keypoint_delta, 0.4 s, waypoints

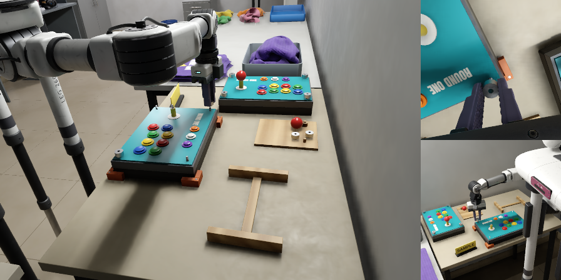R -29 392 864, 0 100 -1, 43 1 90, 19. Base. Camera 480, -4 52 85, 100 7 0

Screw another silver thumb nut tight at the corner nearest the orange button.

R500510500508500518492500482 B500500500
